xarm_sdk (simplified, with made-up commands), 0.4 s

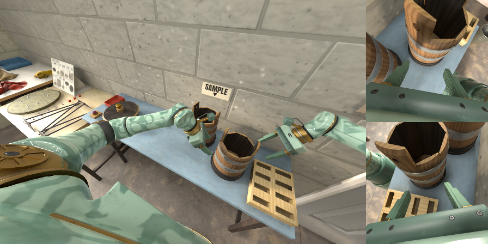R 546 -144 172, -23 56 -80, 92 39 1, 76. L 450 83 170, 23 -55 -80, -92 -39 0, 76. Base. Head 28 46. Camera 117 38 639, 62 33 -72, 47 -88 0
right.set_servo_cartesian([545.7, -144.2, 171.7, 179.5, -37.0, 113.5])
right.set_gripper_position(584)
left.set_servo_cartesian([449.6, 83.4, 170.2, -179.8, -36.4, -67.4])
left.set_gripper_position(586)
base.move(0.0, 0.0, 0.0)
head.move(28.1, 45.6)

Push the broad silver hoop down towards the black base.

right.set_servo_cartesian([555.8, -167.6, 208.3, 180.0, -45.5, 113.5])
left.set_servo_cartesian([439.5, 106.8, 206.2, -180.4, -44.6, -66.8])
base.move(0.2, 0.0, 0.0)
head.move(27.9, 45.7)
